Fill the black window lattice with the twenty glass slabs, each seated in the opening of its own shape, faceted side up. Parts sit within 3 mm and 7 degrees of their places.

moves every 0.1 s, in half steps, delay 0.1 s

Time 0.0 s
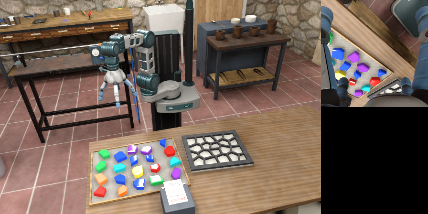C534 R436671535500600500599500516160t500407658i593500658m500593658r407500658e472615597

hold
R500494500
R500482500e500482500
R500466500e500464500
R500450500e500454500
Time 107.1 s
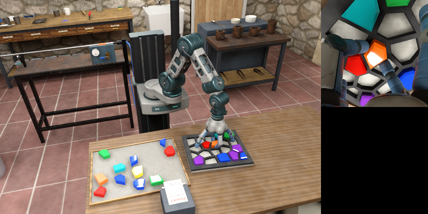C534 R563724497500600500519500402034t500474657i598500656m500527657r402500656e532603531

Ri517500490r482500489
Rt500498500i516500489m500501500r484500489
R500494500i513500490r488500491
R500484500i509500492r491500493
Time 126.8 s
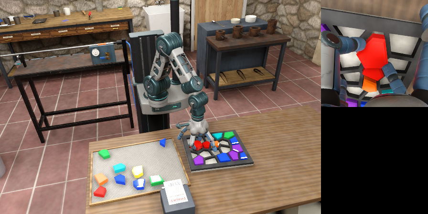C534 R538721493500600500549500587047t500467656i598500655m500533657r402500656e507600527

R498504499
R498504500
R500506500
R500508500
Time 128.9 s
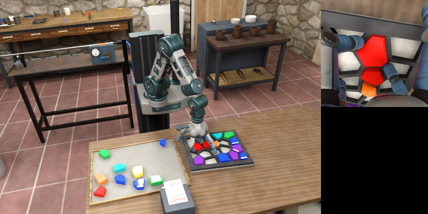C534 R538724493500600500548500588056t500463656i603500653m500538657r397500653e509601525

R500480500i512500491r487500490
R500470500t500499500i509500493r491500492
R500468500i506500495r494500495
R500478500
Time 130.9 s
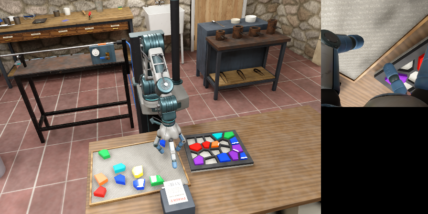C534 R501711471501600500599499510056t500463657i624500638m500537657r376500638e488599525

R414500448499566502500
R412500448499566502500
R413500450500564500500
R413500450500564500500
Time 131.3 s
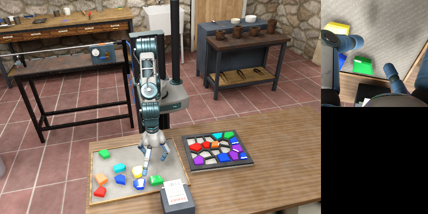C534 R483711460500600500593500463056t500463657i624500638m500537657r376500638e481601518

R412500448498566500500
R415500450498566500500
R415500450498564500500
R412500448500564500500
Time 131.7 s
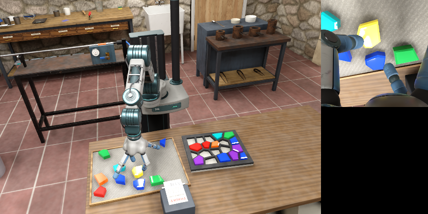C534 R467711451500600500569500428056t500463657i624500638m500538657r376500638e473606511

R412500448500566500500
R413502450498566500500
R415502450499564502500
R415506450499562502500
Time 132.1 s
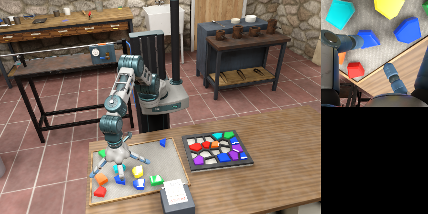C534 R449711440501600500528500404056t500463657i624500638m500538657r376500638e465614503

R422512454498558500500
R430518460498552500500
R444524467498542500500
R456530472498534500500
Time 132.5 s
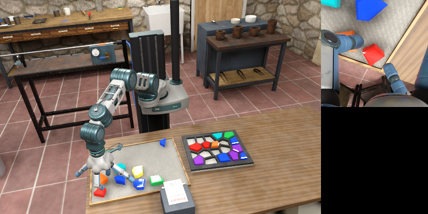C534 R431714430500600501482501402056t500463657i624500638m500538657r376500638e456626495

R473528482498520500500
R487524491498508500500
R497514497498502500500
hold
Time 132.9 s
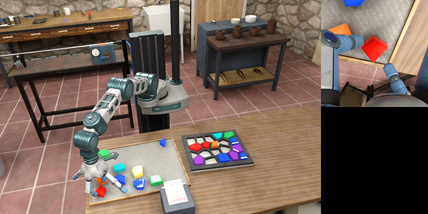C534 R426720427500600500469500405056t500463657i624500638m500538657r376500638e451636492

hold
R502498500
hold
hold
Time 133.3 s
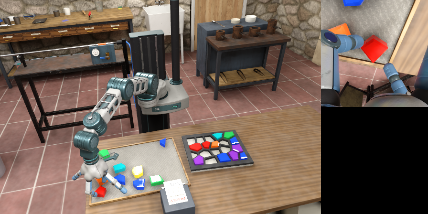C534 R426720427500600500469500405056t500463657i624500638m500538657r376500638e451636492

R500514502t500505500m500495500
R500528502
R500530500m500495500
R500522500t500505500m500495500
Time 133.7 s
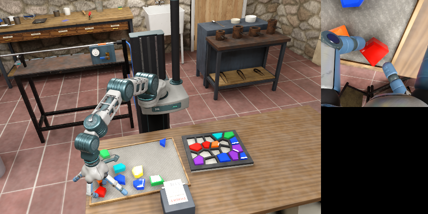C534 R426723427500600500469500405048t500467657i624500638m500534657r376500638e451637491

R500512500t500505500m500495500
Rt500505500m500495500
R500500500t500505500m500495500
Rt500499500m500495500
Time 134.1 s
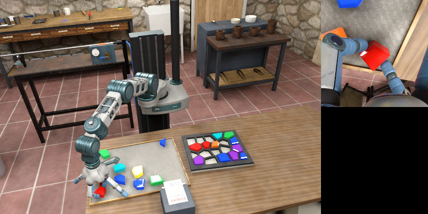C534 R426726427500600500469500405037t500472658i624500638m500528658r376500638e451638491

Rt500503499m500495498
Rt500511495i497500502m500483492r504500503
Rt500520490i494500505m500473485r507500506
Rt500521489i493500506m500471483
Rt500520490i493500505r507500505
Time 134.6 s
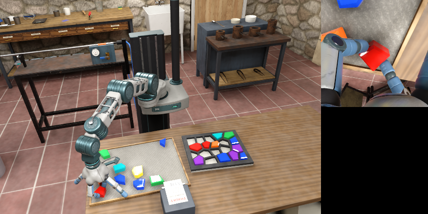C534 R426726427500600500469500405034t500473657i621500640m500526657r379500641e451638491

Rt500519491i493500505m500470483r507500505
Ri493500505r507500505
R500498500i493500505r507500505
Ri493500505r507500505
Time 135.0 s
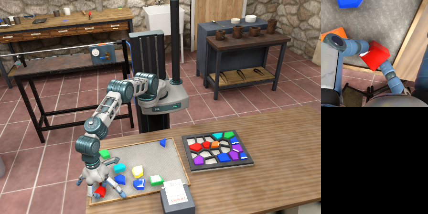C534 R426726427500600500469500405033t500474656i612500647m500526657r388500648e451638491

Ri493500504r507500504
Ri493500504r507500504
Ri493500504r507500504
Ri493500504r507500504
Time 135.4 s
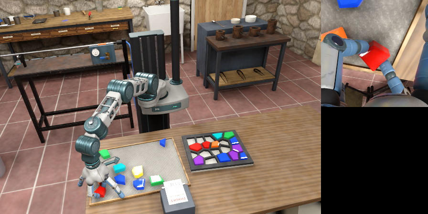C534 R426726427500600500469500405033t500474656i604500653m500526657r396500653e451638491

R500492500
R500480500
R507462502500502500500
R518446508500504500500
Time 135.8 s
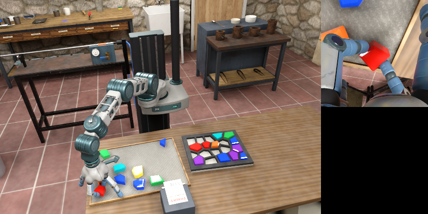C534 R426723427500600500469500405033t500474656i598500656m500526657r402500656e451637491

R544436518500508500500
R572438531500514500500
R597454541502520500500
R611474548502522500500
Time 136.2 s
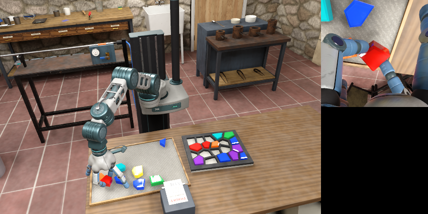C534 R437711431500600499461499408033t500474656i598500656m500526657r402500656e458625496

R618490548502522500500
R618496550502524500500
R618498550502524500500
R616498551502524500500
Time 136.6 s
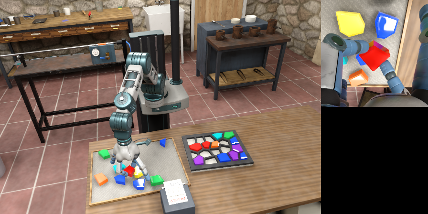C534 R462709442500600499446500416033t500474656i598500656m500526657r402500656e473612504

R618498550502522500500
R618498548502522500500
R618500548500522500500
R616500549500524500500
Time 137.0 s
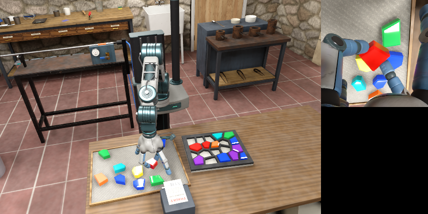C534 R486708452500600500433500426033t500474656i598500656m500526657r402500656e488605512

R618500550502524500500
R618498550502522500500
R618498548500522500500
R616500551500522498500
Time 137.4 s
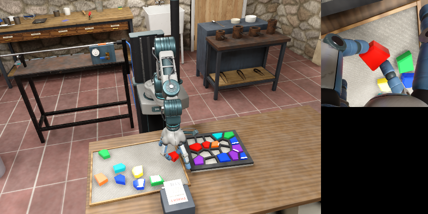C534 R511709463499600500421499439033t500474656i598500656m500526657r402500656e502602520

R616500551501522498500
R618498548502524500500
R618500548500524500500
R616504549500522500500
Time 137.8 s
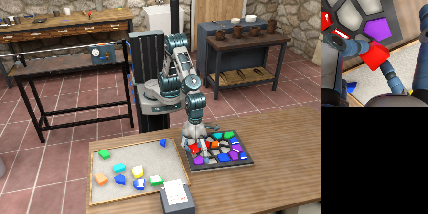C534 R536708473500600500412500453033t500474656i598500656m500526657r402500656e515601527

R607512547500520498500
R595522540500518498500
R574532531500514500500
R549540521500510500500t500518492m500469482
